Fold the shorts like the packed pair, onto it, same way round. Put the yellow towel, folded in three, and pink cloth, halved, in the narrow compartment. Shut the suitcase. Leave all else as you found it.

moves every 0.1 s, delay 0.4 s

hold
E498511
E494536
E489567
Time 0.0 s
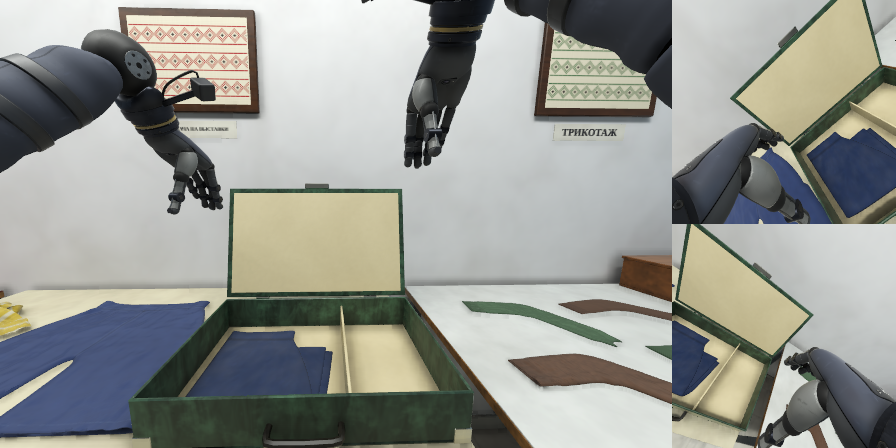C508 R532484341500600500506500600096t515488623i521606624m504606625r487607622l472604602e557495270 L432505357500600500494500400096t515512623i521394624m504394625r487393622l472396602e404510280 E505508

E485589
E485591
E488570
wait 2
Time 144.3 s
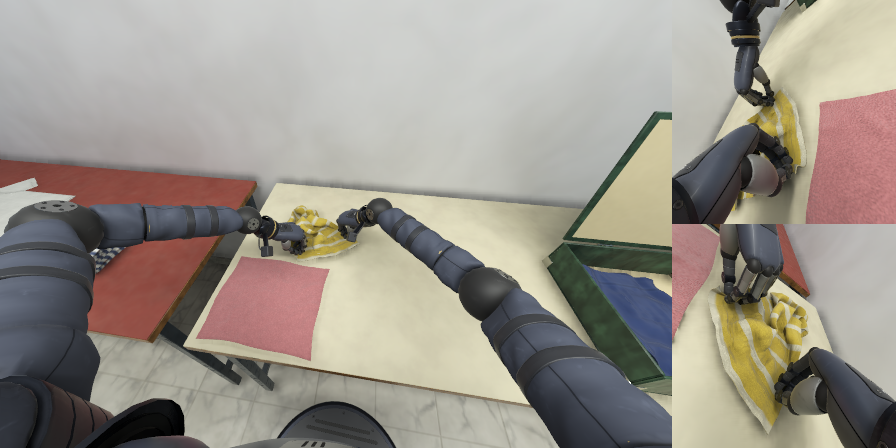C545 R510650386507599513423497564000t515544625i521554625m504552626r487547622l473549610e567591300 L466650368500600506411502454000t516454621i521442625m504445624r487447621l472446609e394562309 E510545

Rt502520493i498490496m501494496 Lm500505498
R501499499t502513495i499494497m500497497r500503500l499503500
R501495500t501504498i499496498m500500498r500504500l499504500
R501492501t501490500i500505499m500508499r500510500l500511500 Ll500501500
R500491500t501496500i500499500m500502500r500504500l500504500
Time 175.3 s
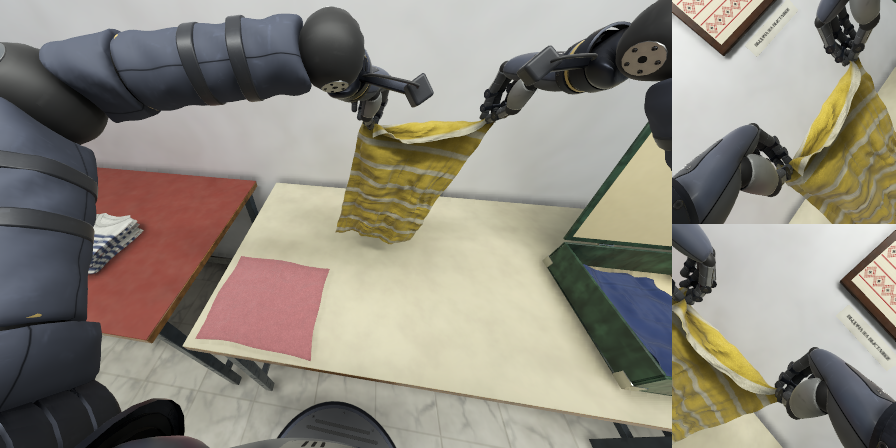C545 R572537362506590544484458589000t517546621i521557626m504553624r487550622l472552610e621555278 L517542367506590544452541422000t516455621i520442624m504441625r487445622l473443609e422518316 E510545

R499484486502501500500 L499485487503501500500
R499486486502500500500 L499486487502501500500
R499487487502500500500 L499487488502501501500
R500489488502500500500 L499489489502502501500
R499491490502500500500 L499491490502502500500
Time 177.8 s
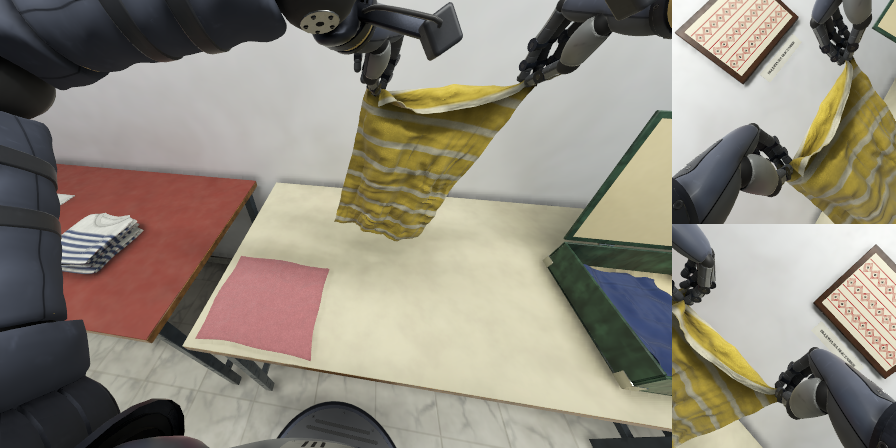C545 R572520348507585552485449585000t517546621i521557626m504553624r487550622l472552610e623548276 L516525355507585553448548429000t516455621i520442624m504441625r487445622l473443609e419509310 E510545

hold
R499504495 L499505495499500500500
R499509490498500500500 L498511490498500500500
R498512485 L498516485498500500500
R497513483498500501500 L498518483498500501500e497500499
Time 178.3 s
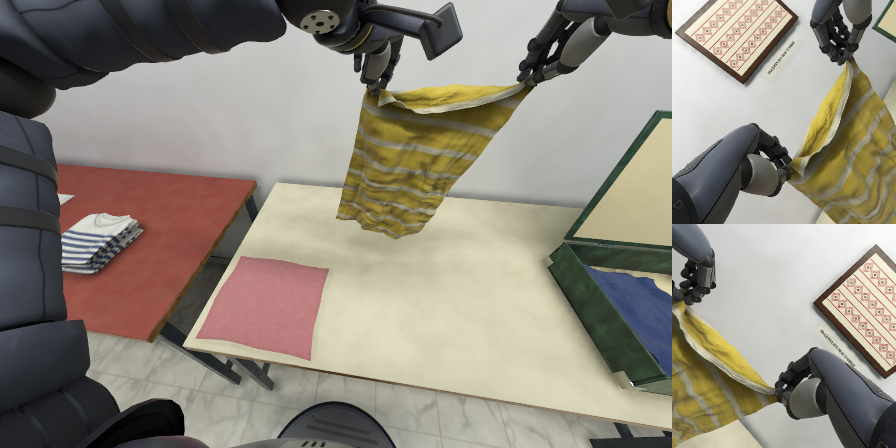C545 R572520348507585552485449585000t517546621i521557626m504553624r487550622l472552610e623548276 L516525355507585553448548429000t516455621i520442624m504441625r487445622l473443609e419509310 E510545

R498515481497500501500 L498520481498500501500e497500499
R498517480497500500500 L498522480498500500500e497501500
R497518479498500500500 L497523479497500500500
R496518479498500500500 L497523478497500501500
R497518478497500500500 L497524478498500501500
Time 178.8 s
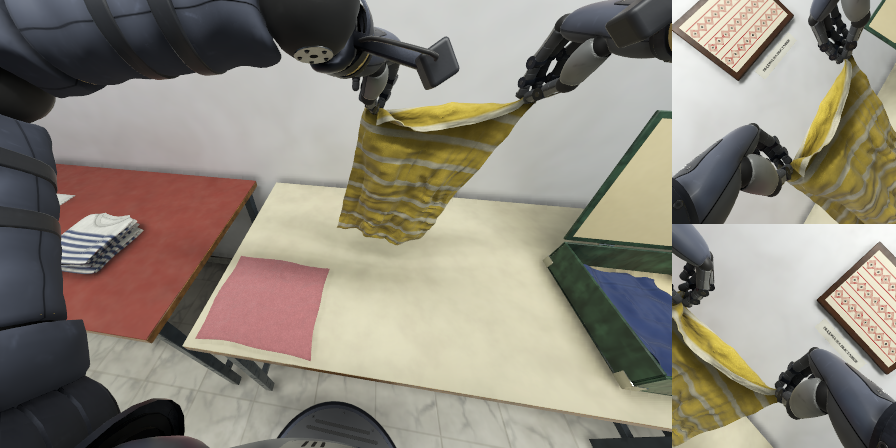C545 R571525342506586550485451586000t517546621i521557626m504553624r487550622l472552610e625550273 L515531349507586550448546428000t516455621i520442624m504441625r487445622l473443609e418510310 E510545

R497518478497500500500 L497524479498500500500
R497518479497500501500e508504484 L497524479497500500500
R497516481497500501500e509502483 L497522480497500501500
R498515482e506502485 L497520482497500501500
R498514484497500500500 L498518484
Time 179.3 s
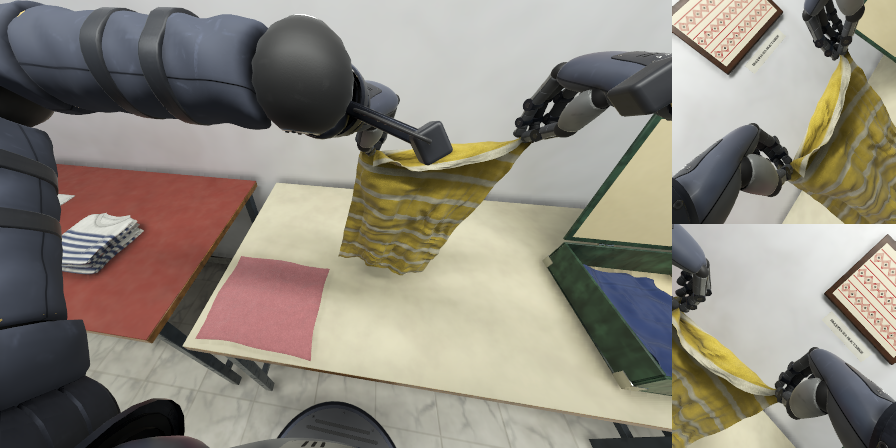C545 R570535330506588546486455588000t517546621i521557626m504553624r487550622l472552610e630554266 L514544338506588547447543426000t516455621i520442624m504441625r487445622l473443609e417512311 E510545

R498511487497500500500 L498515487498500501500
R499508490498500500500 L499512490497500501500
R499505494 L499507494
R499501498499500500500
hold
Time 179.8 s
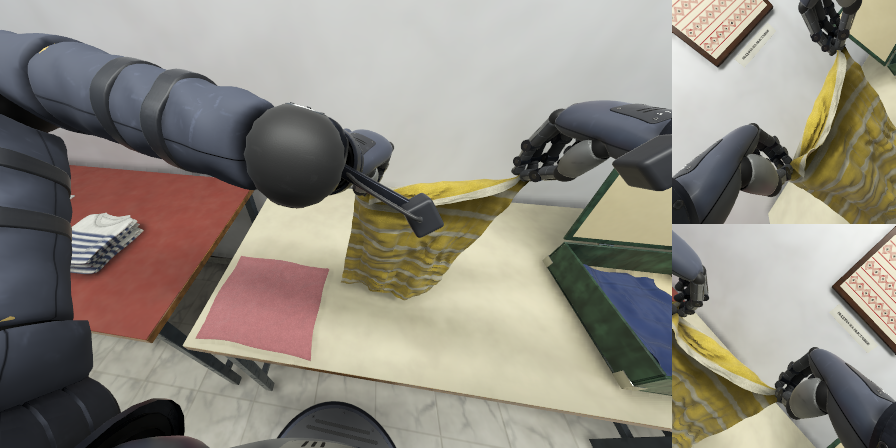C545 R568544320505590542486459590000t517546621i521557626m504553624r487550622l472552610e633555258 L513556327506590543447539425000t516455621i520442624m504441625r487445622l473443609e419514313 E510545

R500500500
hold
hold
hold
hold
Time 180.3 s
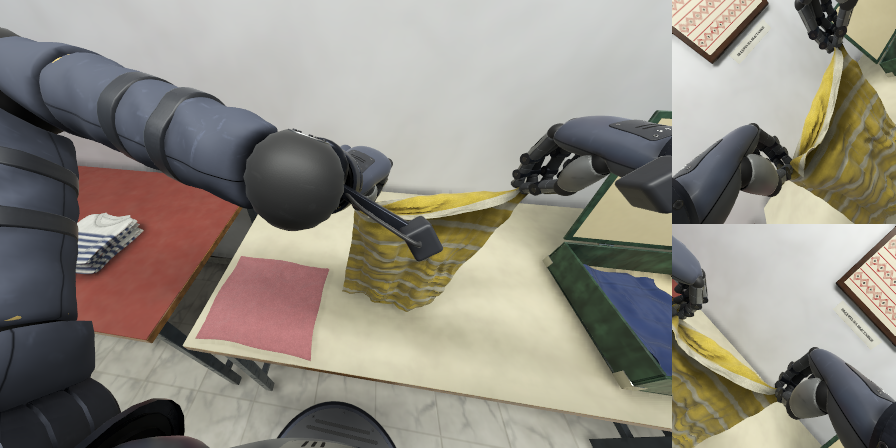C545 R568546317505591540486461591000t517546621i521557626m504553624r487550622l472552610e634555257 L512559324505591540447537424000t516455621i520442624m504441625r487445622l473443609e420514313 E510545

hold
hold
hold
hold
hold
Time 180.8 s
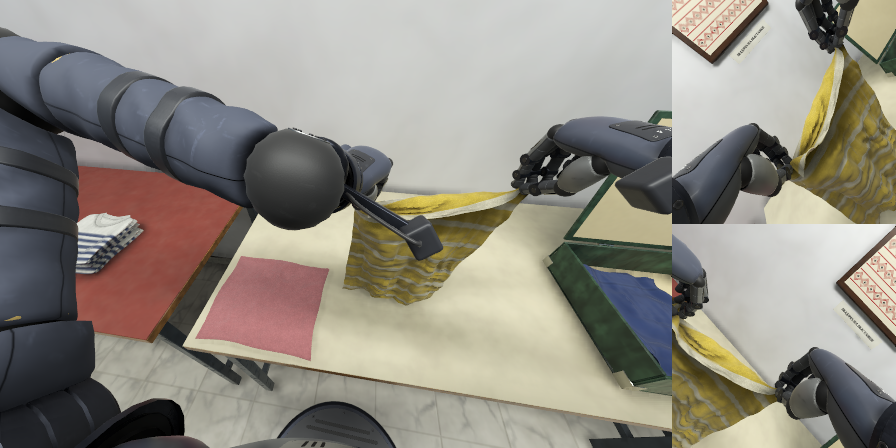C545 R568546317505591540486461591000t517546621i521557626m504553624r487550622l472552610e634555256 L512559324505591540447537424000t516455621i520442624m504441625r487445622l473443609e420514313 E510545

hold
hold
hold
hold
hold
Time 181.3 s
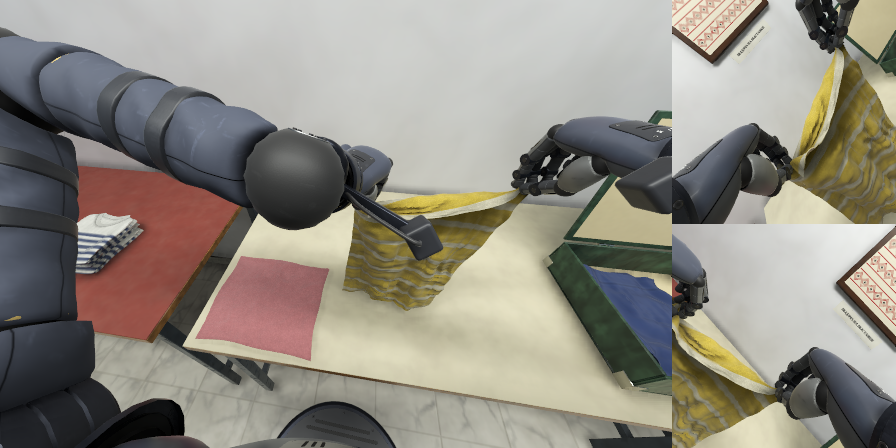C545 R568546317505591540486461591000t517546621i521557626m504553624r487550622l472552610e634555256 L512559324505591540447537424000t516455621i520442624m504441625r487445622l473443609e420514313 E510545

hold
hold
hold
hold
R501502503 L501503503
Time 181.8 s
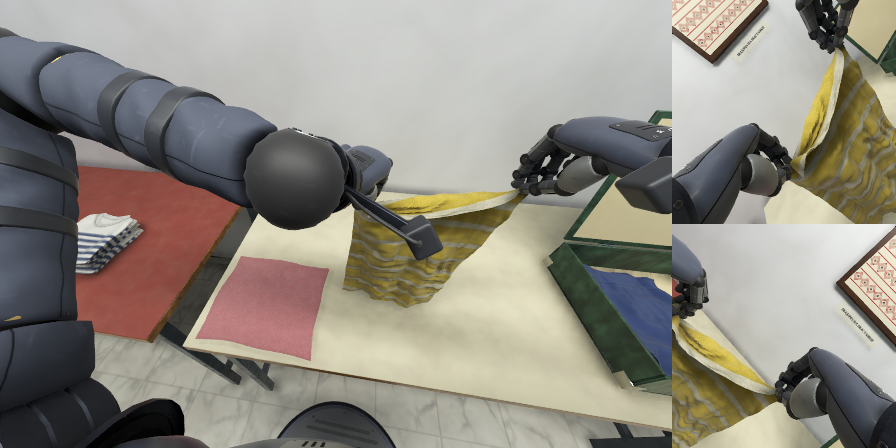C545 R568546317505591540486461591000t517546621i521557626m504553624r487550622l472552610e634555256 L512559324505591540447537424000t516455621i520442624m504441625r487445622l473443609e420514313 E510545

R501504507 L501507507
R502507510 L501510510e500505503
R502508512 L502512512e500505503
R502508513 L502512512
R502508513 L502512513
R502509515 L502510515
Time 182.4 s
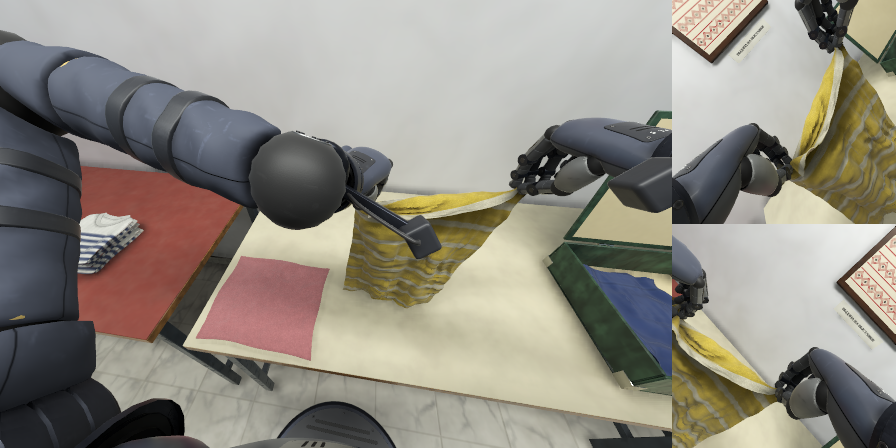C545 R568547319505591540486461591000t517546621i521557626m504553624r487550622l472552610e634556257 L513561326505591540447537424000t516455621i520442624m504441625r487445622l473443609e420515314 E510545

R502509517501500500500 L502510517
R503509519 L502510519501500500500
R503509521 L502509520
R503510522501500500500 L502510521
R503510522 L503510521501500499500e499508503
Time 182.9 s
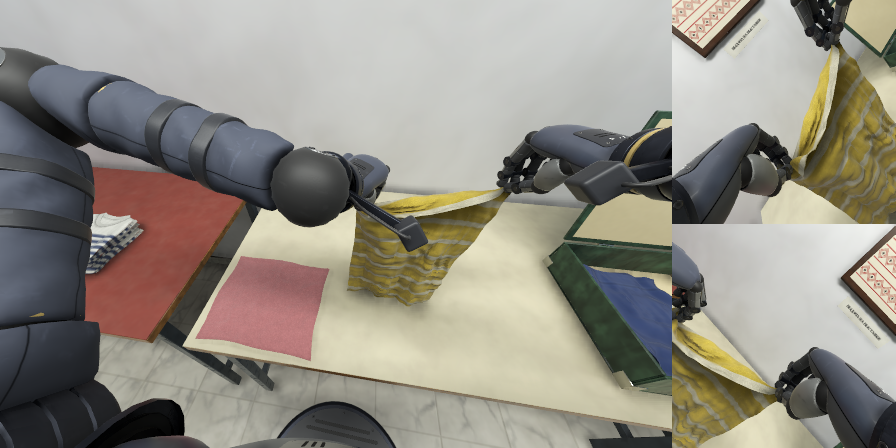C545 R569552326505591540486461591000t517546621i521557626m504553624r487550622l472552610e633560257 L514567333505591540447537424000t516455621i520442624m504441625r487445622l473443609e420520316 E510545

R503510522 L503510520e501507503
R504510522501500500500 L503509520e501508503
R503511521 L502511519e501509503
R503511520 L502512518
R503511519 L502511518
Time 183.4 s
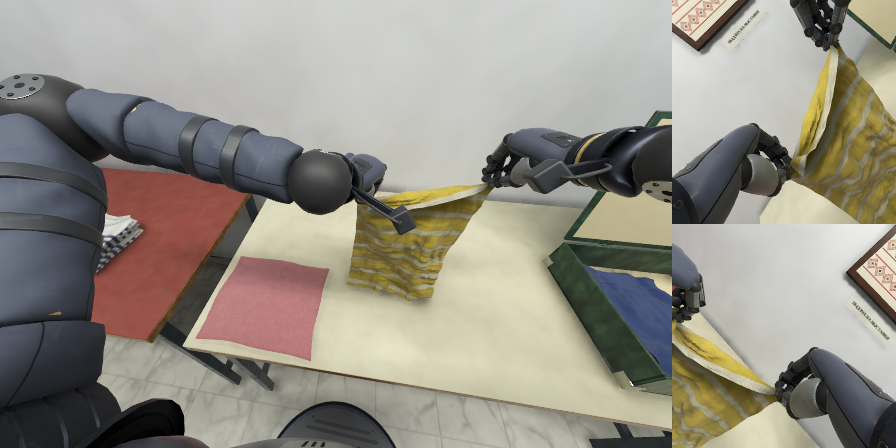C545 R570557336505591541486460591000t517546621i521557626m504553624r487550622l472552610e632564260 L515572343505591541447537424000t516455621i520442624m504441625r487445622l473443609e420525318 E510545

R503512519 L502512518
R503512519 L503512518
R503513519 L503513518
R503513519 L502513518e504507503
R503513519 L501513518
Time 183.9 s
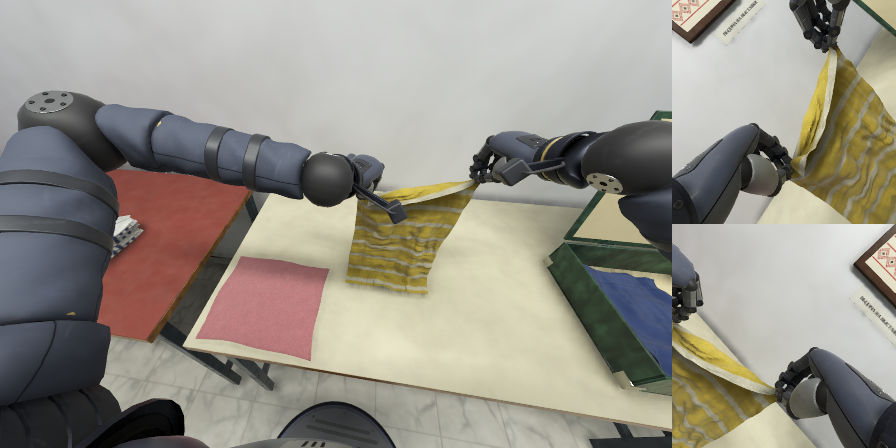C545 R572563349505591541486460590000t517546621i521557626m504553624r487550622l472552610e629568263 L517578355506591541447538424000t516455621i520442624m504441625r487445622l473443609e420530320 E510545

R503513519 L502513518
R503514519 L503514517
R503515519 L502514518
R503515519 L502514518
R503515519 L502515518
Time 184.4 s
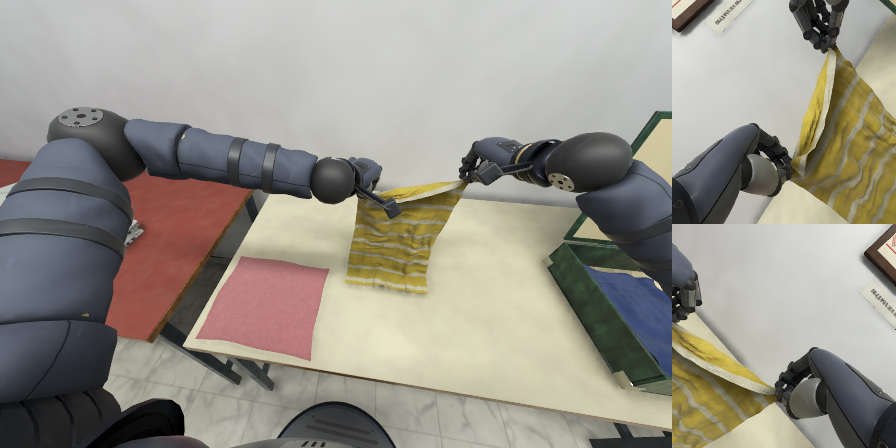C545 R573571360505591542486459590000t517546621i521557626m504553624r487550622l472552610e626572267 L518586365506591542447538424000t516455621i520442624m504441625r487445622l473443609e422535322 E510545

R502515519 L502516518e507508503
R503516519 L502516518
R503517520 L503516518
R503518520 L502518518
R503519521e493504508 L502519519
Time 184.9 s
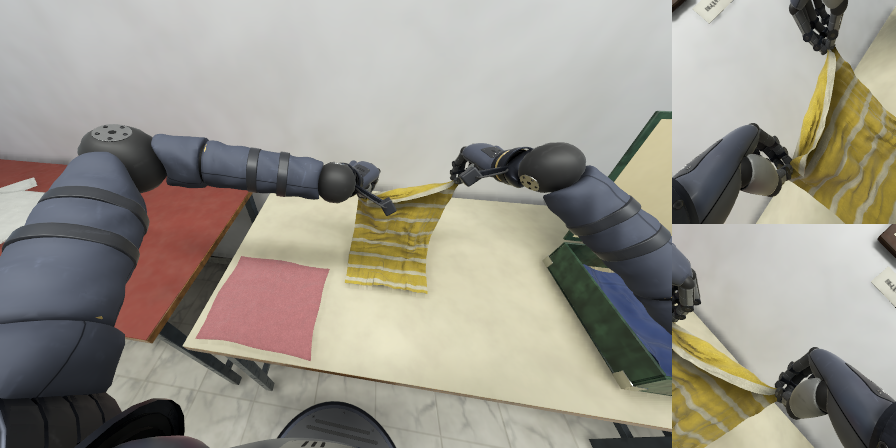C545 R575579371505591542486460590000t517546621i521557626m504553624r487550622l472552610e623576271 L519594375506591541447538424000t516455621i520442624m504441625r487445622l473443609e425541324 E510545

R503520521 L502520519
R503520521 L503520519e512513503
R503521520e493504505 L503520518e512511502
R503520519e490506508 L502520517e511512502
R503519517 L502519516
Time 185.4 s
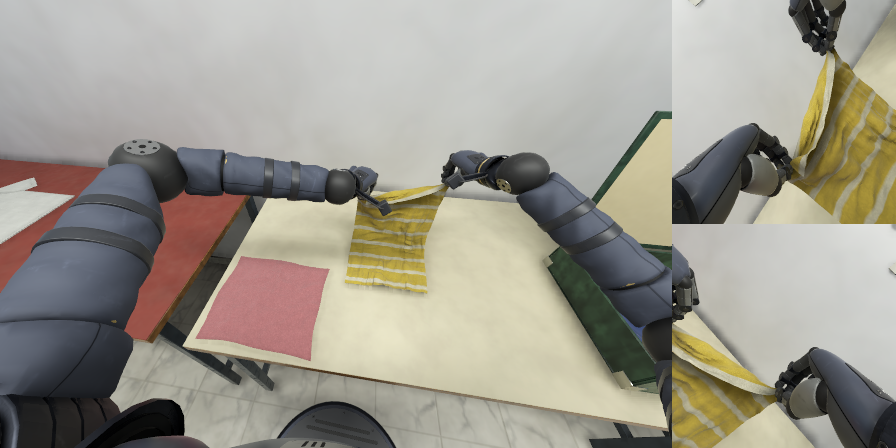C545 R576589382505591541486460590000t517546621i521557626m504553624r487550622l472552610e619579275 L521603385506591541447538424000t516455621i520442624m504441625r487445622l473443609e429547326 E510545

R502519516 L501519515
R502518515 L501517514
R502517513 L501517513
R502515511 L502515510
R502512509 L502511508
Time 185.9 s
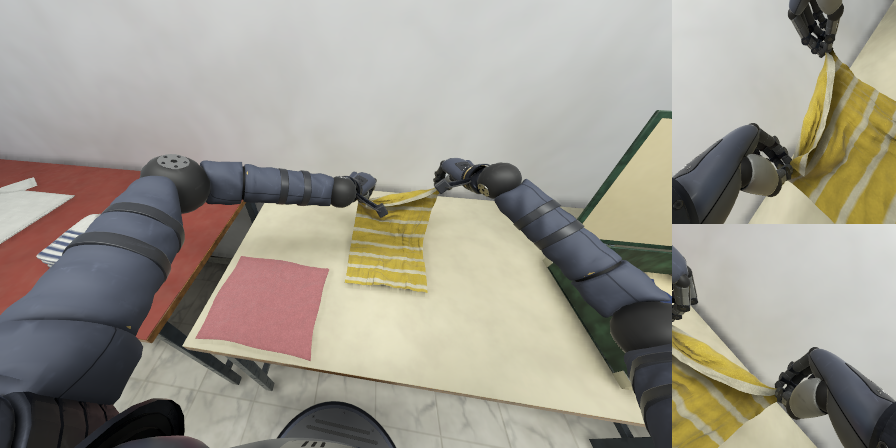C545 R578600393505591541486460590000t517546621i521557626m504553624r487550622l472552610e613582280 L522614395506591541447538424000t516455621i520442624m504441625r487445622l473443609e435554327 E510545

R501506505 L500506504
hold
hold
hold
hold
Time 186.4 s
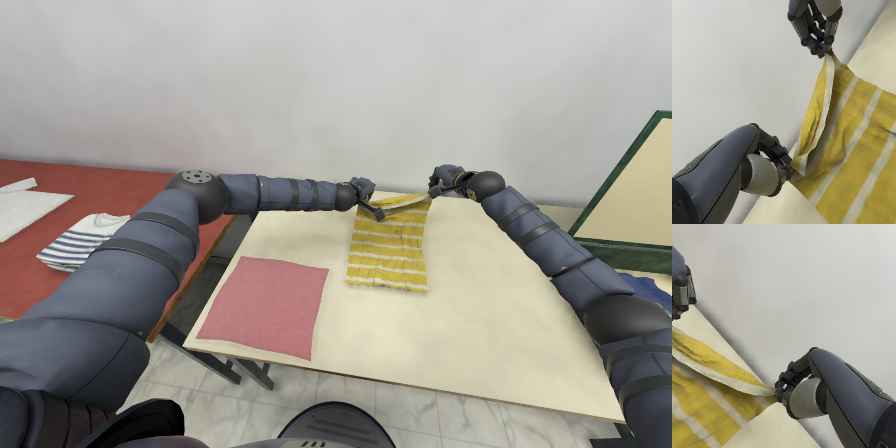C545 R579609400505591542486459590000t517546621i521557626m504553624r487550622l472552610e608585283 L523623401506591541447538424000t516455621i520442624m504441625r487445622l473443609e440560327 E510545

hold
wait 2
R500503499499501500500 L499502502499500501500
R499507499498501500500 L500505504
R499509500498500500500 L500508505498501501500
R499510500498500500500 L499510505498501501500
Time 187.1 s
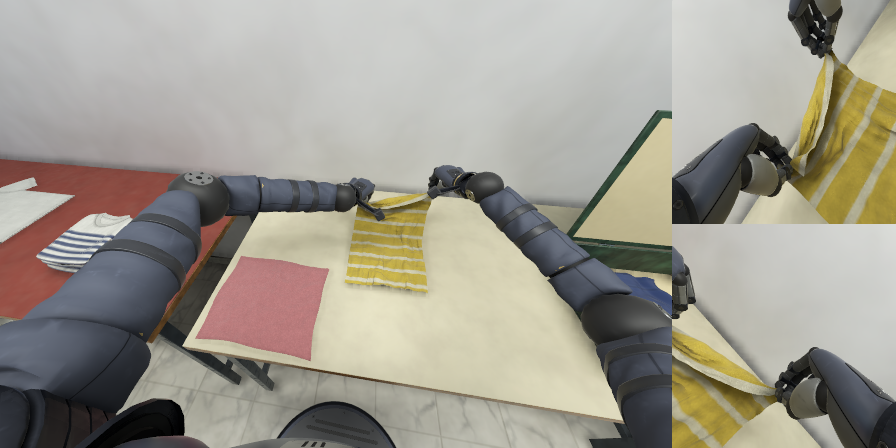C545 R579609400505591542486459590000t517546621i521557626m504553624r487550622l472552610e608585283 L523623402506591542447538424000t516455621i520442624m504441625r487445622l473443609e440561327 E510545

R498511499498501501500 L499510505498501501500e507501500
R498512498498501501500 L500510504498501501500e508501500
R499511498498500500500 L500508503498501500500e506500500
R499510498498500500500 L499508502498501500500
R498509497497501501500 L498506501498501501500
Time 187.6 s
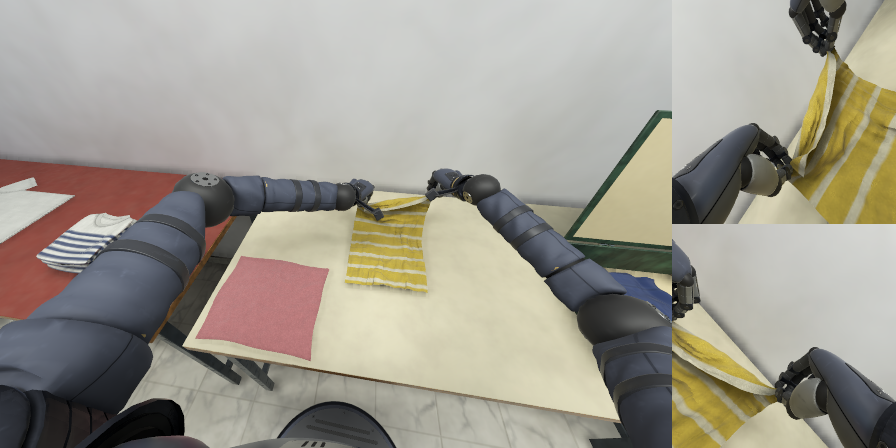C545 R578613400505592539487462591000t517546621i521557626m504553624r487550622l472552610e607586284 L523626404505592539446535424000t516455621i520442624m504441625r487445622l473443609e443562327 E510545

R497509495497501501500 L498506498497501501500
R497508492497500500500 L498505495497501501500
R497508489497500500500 L498505493497501501500
R497507488497501501500 L498504492497501501500
R497507487497501501500 L498503492497501500500
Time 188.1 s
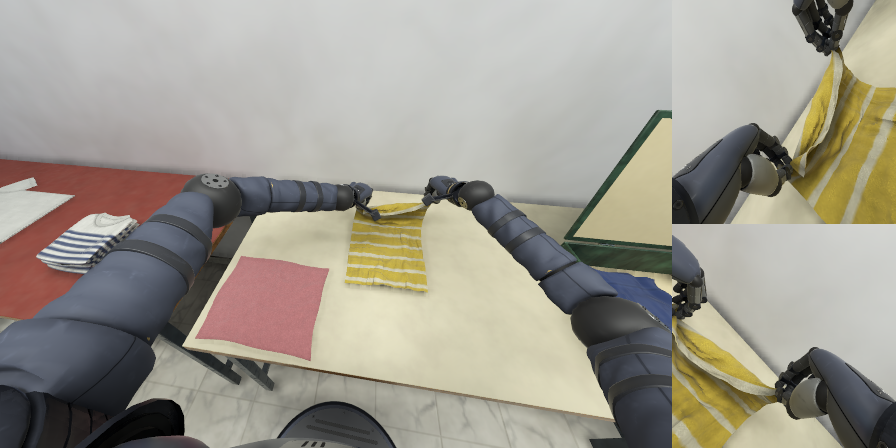C545 R577619399504594535488466593000t517546621i521557626m504553624r487550622l472552610e606587284 L522631405505593535444532424000t516455621i520442624m504441625r487445622l473443609e446562327 E510545

R497508487 L498504492497501500500
R497509487497500500500 L497504492497502501500
R497509487497501501500 L497504491
R497510487497501501500 L497504491498501501500
R496511486497500500500 L498505490497501501500
